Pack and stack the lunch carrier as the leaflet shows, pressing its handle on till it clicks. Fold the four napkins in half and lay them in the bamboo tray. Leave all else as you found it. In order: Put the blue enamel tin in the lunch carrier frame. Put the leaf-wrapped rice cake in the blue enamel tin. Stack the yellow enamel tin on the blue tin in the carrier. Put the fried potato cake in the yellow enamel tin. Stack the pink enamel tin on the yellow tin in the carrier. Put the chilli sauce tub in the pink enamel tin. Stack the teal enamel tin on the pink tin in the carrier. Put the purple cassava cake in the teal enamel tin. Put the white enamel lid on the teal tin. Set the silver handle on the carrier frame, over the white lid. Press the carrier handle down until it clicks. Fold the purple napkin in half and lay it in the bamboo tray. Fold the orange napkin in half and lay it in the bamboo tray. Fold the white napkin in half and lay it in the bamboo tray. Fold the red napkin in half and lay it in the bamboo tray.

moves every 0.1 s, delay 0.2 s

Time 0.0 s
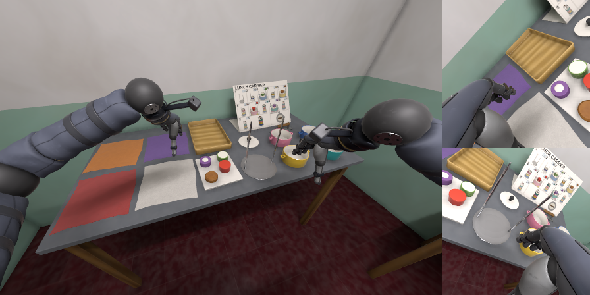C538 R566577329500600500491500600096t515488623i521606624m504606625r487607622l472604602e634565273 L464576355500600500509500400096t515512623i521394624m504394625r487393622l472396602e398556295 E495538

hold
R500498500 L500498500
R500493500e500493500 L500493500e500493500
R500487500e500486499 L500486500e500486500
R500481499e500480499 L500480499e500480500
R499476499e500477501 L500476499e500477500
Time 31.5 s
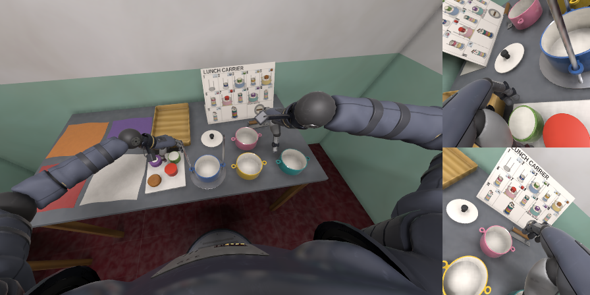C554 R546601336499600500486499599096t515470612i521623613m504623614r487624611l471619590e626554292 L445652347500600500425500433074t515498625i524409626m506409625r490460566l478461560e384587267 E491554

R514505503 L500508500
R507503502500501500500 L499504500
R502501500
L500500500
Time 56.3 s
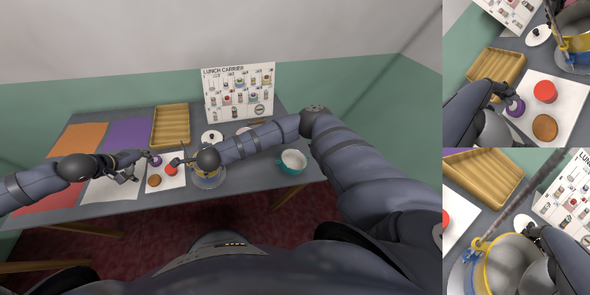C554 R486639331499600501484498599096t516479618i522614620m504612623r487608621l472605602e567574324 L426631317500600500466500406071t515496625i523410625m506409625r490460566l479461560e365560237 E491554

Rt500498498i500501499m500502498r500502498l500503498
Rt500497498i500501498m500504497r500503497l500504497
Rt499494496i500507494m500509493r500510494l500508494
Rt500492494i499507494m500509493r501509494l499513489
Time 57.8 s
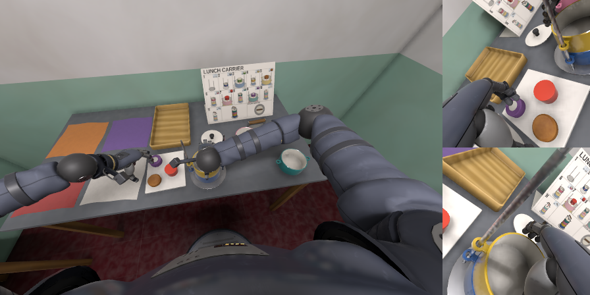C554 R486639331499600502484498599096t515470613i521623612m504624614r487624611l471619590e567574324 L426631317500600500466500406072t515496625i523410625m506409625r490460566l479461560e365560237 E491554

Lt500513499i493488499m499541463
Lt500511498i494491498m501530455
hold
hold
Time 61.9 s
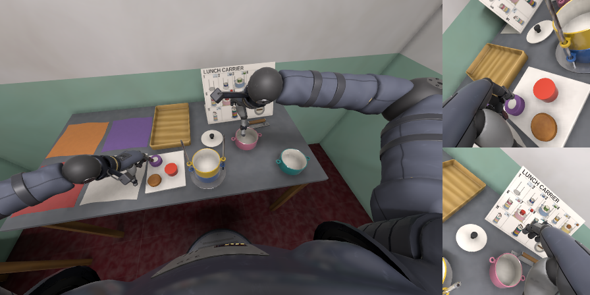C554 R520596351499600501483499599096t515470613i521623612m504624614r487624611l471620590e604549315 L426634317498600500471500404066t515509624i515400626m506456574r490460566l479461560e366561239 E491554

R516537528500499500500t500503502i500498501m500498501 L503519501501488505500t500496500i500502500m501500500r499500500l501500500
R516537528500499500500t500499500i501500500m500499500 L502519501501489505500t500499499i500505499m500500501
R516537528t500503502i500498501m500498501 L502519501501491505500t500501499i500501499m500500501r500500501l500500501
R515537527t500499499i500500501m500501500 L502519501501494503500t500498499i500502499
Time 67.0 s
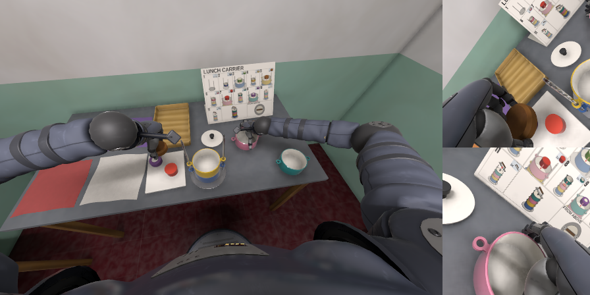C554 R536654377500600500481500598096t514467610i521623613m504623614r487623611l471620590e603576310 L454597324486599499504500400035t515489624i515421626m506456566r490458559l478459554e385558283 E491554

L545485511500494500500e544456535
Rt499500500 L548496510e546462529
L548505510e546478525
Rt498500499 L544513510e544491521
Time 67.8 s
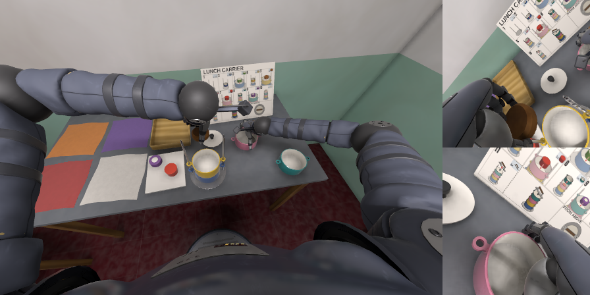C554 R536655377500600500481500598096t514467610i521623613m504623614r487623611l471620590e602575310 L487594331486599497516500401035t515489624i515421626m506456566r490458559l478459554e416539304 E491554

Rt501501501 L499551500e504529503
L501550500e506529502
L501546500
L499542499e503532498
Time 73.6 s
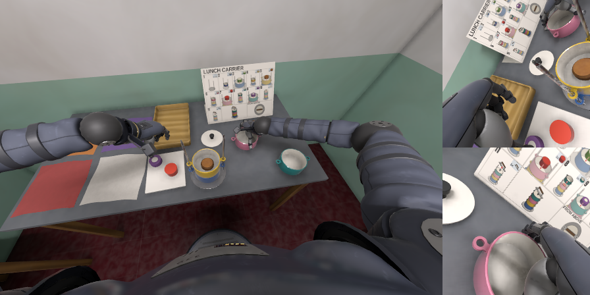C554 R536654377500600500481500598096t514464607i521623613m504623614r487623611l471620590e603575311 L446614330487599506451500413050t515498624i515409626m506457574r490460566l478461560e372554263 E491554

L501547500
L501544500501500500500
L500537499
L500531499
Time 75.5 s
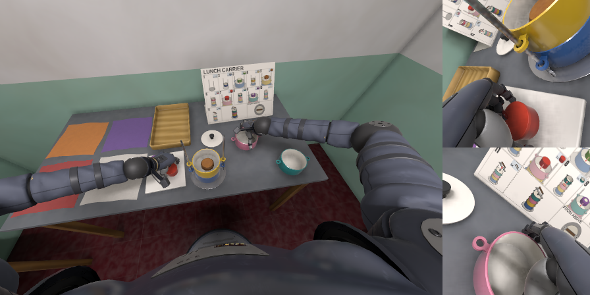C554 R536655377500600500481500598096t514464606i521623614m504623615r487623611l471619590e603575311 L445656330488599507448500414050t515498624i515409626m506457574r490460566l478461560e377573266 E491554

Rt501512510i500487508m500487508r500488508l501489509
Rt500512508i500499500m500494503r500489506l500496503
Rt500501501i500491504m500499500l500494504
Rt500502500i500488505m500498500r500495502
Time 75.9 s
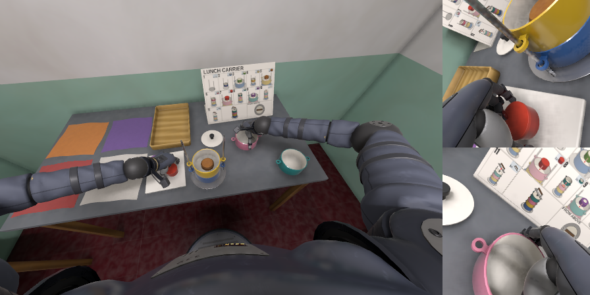C554 R536654377500600500481500598096t515471614i521616619m504612623r487611619l472607600e603575311 L445656330488599507448500414050t515498624i515409626m506457574r490460566l478461560e377573266 E491554

Ri500488505m500496500r500499500l500497502
Rt499503501
Rt498503501
hold
Rt498503502i499488505m500496501
R501500499
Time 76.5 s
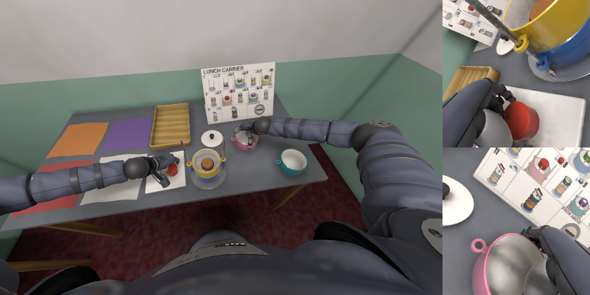C554 R536654377499600501481499598096t516474615i522614620m504611623r487608621l472603603e603575311 L445656330488599507448500414050t515498624i515409626m506457574r490460566l478461560e377573266 E491554

R501497499t498504502i499486505r501498501
R501490499
R500480499t498505502i499484506m501495501r500498501
R499470499
R498463499t498505502i499484506m501493501r500497501
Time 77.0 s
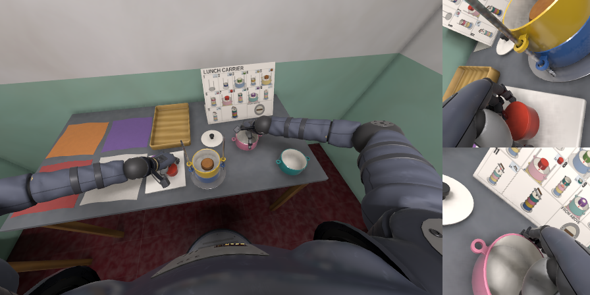C554 R536653377500600500481500598096t515476617i522613620m504611623r488608621l472603603e604574310 L445656330488599507448500414050t515498624i515409626m506457574r490460566l478461560e377573266 E491554

R496458497t497506502i499482506r500496501
R493455494
R491454491500501500500e504479502
R488453489t498505501i498485505r500495501e502479503
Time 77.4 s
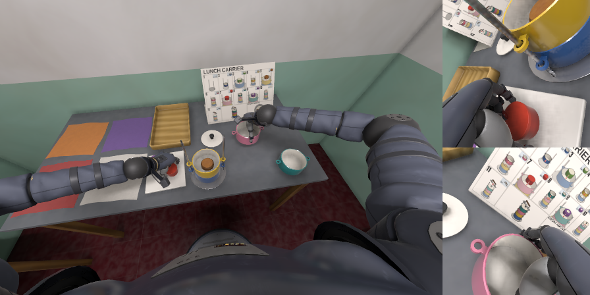C554 R535635376500600500481500598096t515477617i522613621m504610623r487607621l472603603e607567310 L445656330488599507448500414050t515498624i515409626m506457574r490460566l478461560e377573266 E491554

R487454488e499481504
R487454489500501500500e496482505
R487454489t496503501i498484505m501493501r501495502e496480505
R487454489500501500500
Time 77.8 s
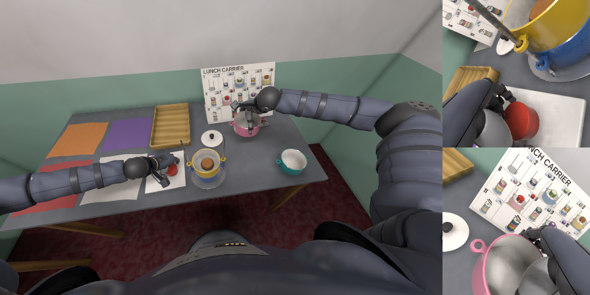C554 R530615371499600501482499598096t516478617i522613621m504610623r487607621l472603603e607558311 L445656330488599507448500414050t515498624i515409626m506457574r490460566l478461560e377573266 E491554

R487455488
R487454488
R484458485500501500500
R478466480
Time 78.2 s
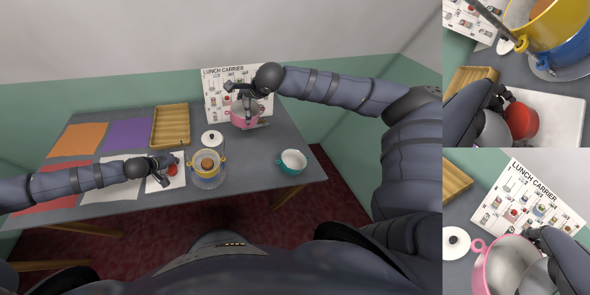C554 R525598367499600501484499599096t516477617i521612621m504610623r487607622l472603603e606552313 L445656330488599507448500414050t515498624i515409626m506457574r490460566l478461560e377573266 E491554

R471478474e478485512
R466490470e475487513
R464498468
R464499468
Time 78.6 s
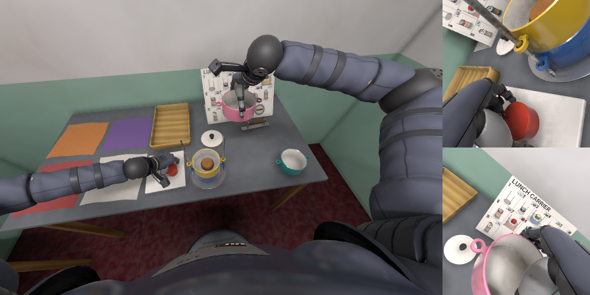C554 R516583358499600501485499599096t515477617i521612621m504610623r487607622l472603603e599545317 L445656330488599507448500414050t515498624i515409626m506457574r490460566l478461560e377573266 E491554

R464499468
R465500467
R467501469
R470503473t496503501i499485505m501492502e466496508
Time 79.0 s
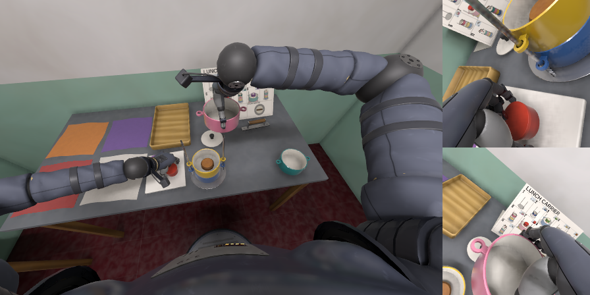C554 R500582344499600501485499599096t515477617i521612621m504610623r487607622l472603603e585542323 L445656330488599507448500414050t515498624i515409626m506457574r490460566l478461560e377573266 E491554

R477509480499500500500e472499505
R486517487e481505503
R494522493
R499523498
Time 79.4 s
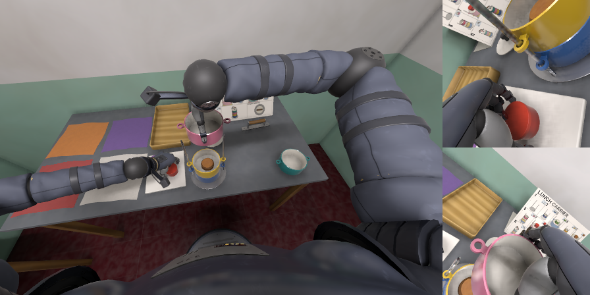C554 R488584333499600501485499599096t515476617i522612621m504609624r488606622l472603603e571541327 L445656330488599507448500414050t515498624i515409626m506457574r490460566l478461560e377573266 E491554

R501519500
R500512500
R500506499
R500502500
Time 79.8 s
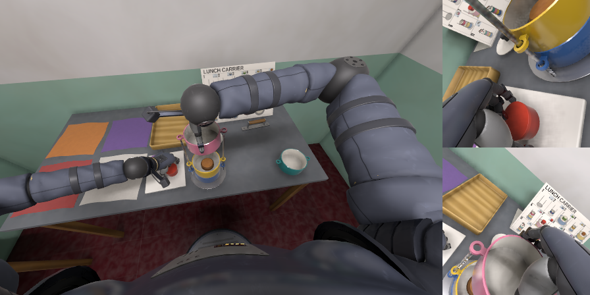C554 R486594331499600500485500599096t515476617i522611622m504609624r488606622l472603603e568546327 L445656330488599507448500414050t515498624i515409626m506457574r490460566l478461560e377573266 E491554

hold
hold
hold
R500500499501500501500
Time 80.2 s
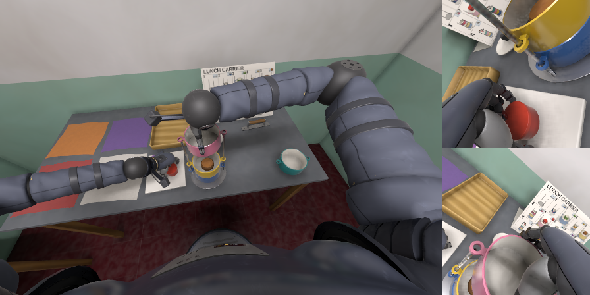C554 R486596331499600500485499599096t515476617i522611622m504609624r488606622l472603603e568547327 L445656330488599507448500414050t515498624i515409626m506457574r490460566l478461560e377573266 E491554

R500501499501500502500t498504501i498487504r501494501
R501502500502500503500
R501502501502500504500
R501507500501500503500
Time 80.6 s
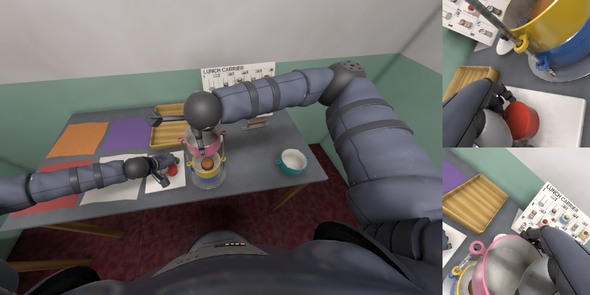C554 R486596331497600502485498599096t515477617i522611622m504609624r488606622l472603603e569548327 L445656330488599507448500414050t515498624i515409626m506457574r490460566l478461560e377573266 E491554

R500511500
R500513500500500501500
R500513500
R500513499m502491501r501493502
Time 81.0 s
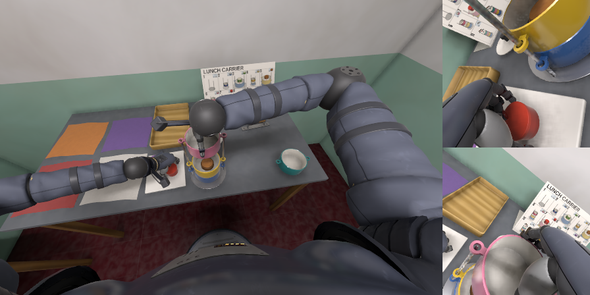C554 R486600332494600503485496599096t516477617i522611622m504609624r488606622l472603603e571550327 L445656330488599507448500414050t515498624i515409626m506457574r490460566l478461560e377573266 E491554

R500515499e499505500
R500520499
R500524500
R500527500
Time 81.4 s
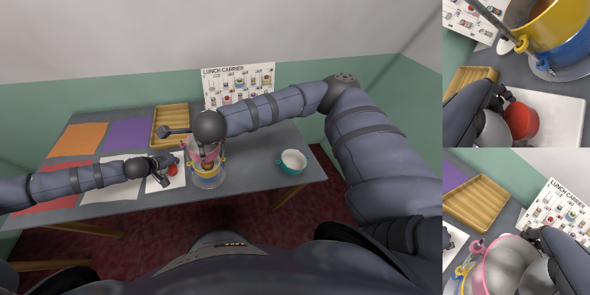C554 R486607331493600503485496599096t516477617i522611622m504609624r488606622l472603603e571554327 L445656330488599507448500414050t515498624i515409626m506457574r490460566l478461560e377573266 E491554

R500527500
R500523499
R500517499e498508499
R501511500e500502500
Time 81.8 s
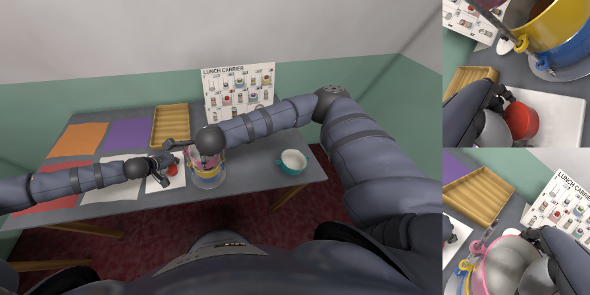C554 R486619331493600503485496599096t516477617i522611622m504609624r488606622l472603603e570562326 L445656330488599507448500414050t515498624i515409626m506457574r490460566l478461560e377573266 E491554

R500508500e500503500
R500506500
R500506500t495504501
R501505500
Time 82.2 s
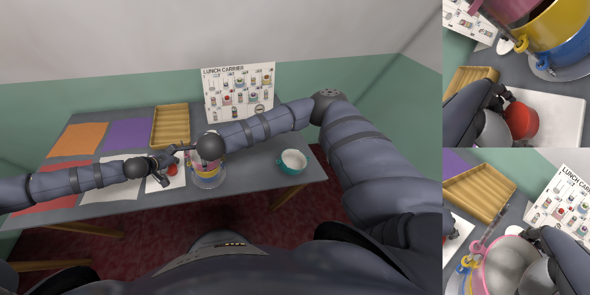C554 R486623331493600503485496599096t516477617i522611622m504609624r488606622l472603603e570563326 L445656330488599507448500414050t515498624i515409626m506457574r490460566l478461560e377573266 E491554

R500504499
R500502499
hold
hold
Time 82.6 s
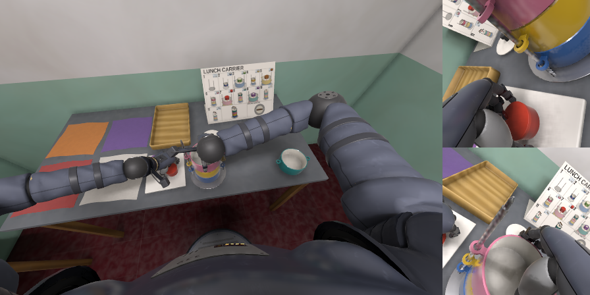C554 R486625331493600503485496599096t516477617i522611622m504609624r488606622l472603603e570565326 L445656330488599507448500414050t515498624i515409626m506457574r490460566l478461560e377573266 E491554

Rt496504502i498491503m501494501r501495501
Rt498501501i499497501m500498500r500498500
Rt500500499i500501500m500501500r500501500l500501500
Rt501500500i500502499m500502499r500502499l500502499
Rt502498498i500502498m500503498r500503498l500503498
R500500500t499496498i500503498m500504497r500504498l500504497
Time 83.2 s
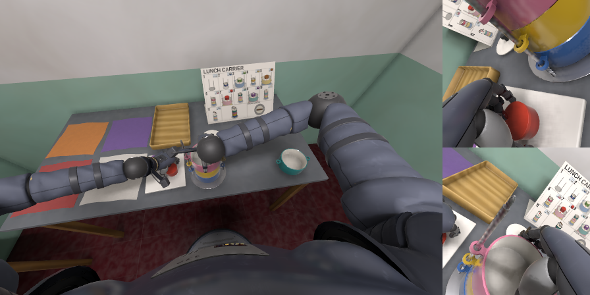C554 R486625331493600503485496599096t516475617i522614621m504611623r487608621l472603603e570565326 L445656330488599507448500414050t515498624i515409626m506457574r490460566l478461560e377573266 E491554

Rt498492493i500511491m500512490r501513491l500513490
Ri499509493m500510492r501510493
Rt499497496m500507495r500508494
Rt500501501r499505496l499505495
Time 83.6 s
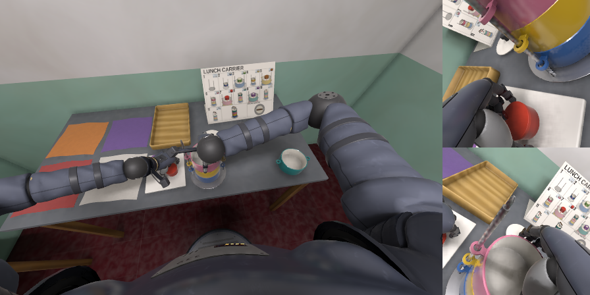C554 R486625331493600503485496599096t515471614i522618618m504617619r487614618l473607601e570565326 L445656330488599507448500414050t515498624i515409626m506457574r490460566l478461560e377573266 E491554

Rl499504496
hold
Rt500501501r500501500
hold
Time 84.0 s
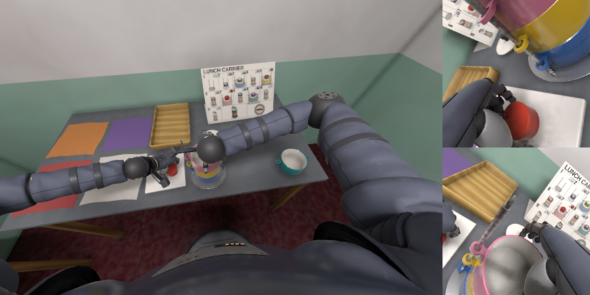C554 R486625331493600503485496599096t515469612i521623613m504624614r487623611l472617593e570565326 L445656330488599507448500414050t515498624i515409626m506457574r490460566l478461560e377573266 E491554

hold
R500496500
R500491500
R501484500
R501478500
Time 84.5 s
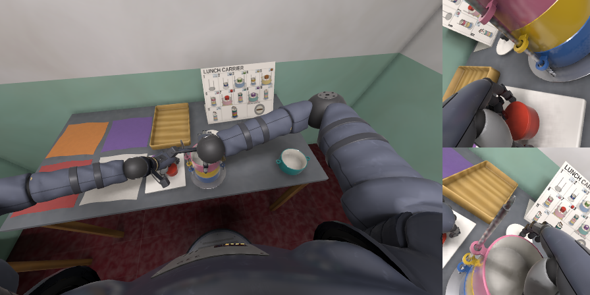C554 R486625331493600503485496599096t515470613i521623613m504624614r487624611l471619591e570565326 L445656330488599507448500414050t515498624i515409626m506457574r490460566l478461560e377573266 E491554

R500469500e500481502
R500462500e499476502
R500458500e502474502
R503458500
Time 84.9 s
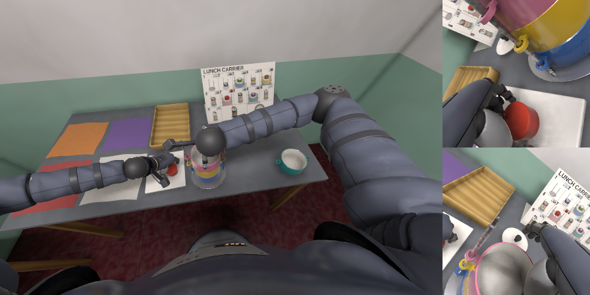C554 R486613331493600503485496599096t515470613i521623613m504624614r487624611l471619591e571557327 L445656330488599507448500414050t515498624i515409626m506457574r490460566l478461560e377573266 E491554

R513462501
R525468503
R537481505
R545493506e548494484
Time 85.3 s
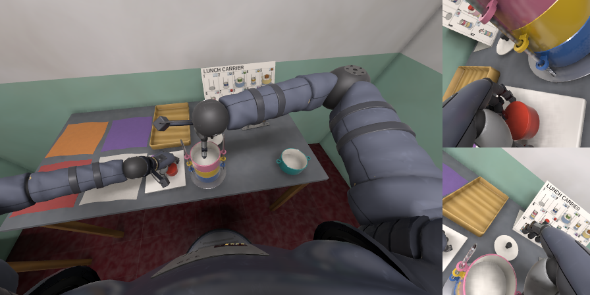C554 R488597331493600503485496599096t515470613i521623612m504624614r487624611l471619591e574549327 L445655330488599507448500414050t515498624i515409626m506457574r490460566l478461560e377572266 E491554

R549499507
R549500507
R548503506
R548505505500500499500
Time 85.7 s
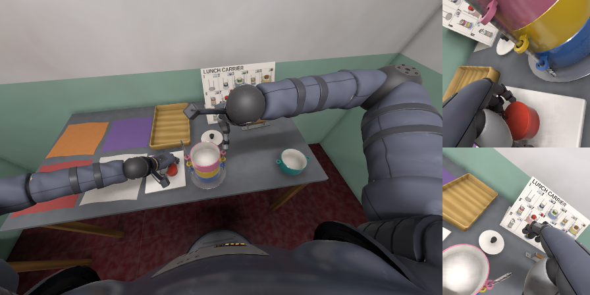C554 R509593334493600503485496599096t515470613i521623612m504624614r487624611l471619591e600547317 L445656330488599507448500414050t515498624i515409626m506457574r490460566l478461560e377573266 E491554

R547511504
R545517504499501499500e540507462
R543522504e535507460
R542524503500501499500e530507460
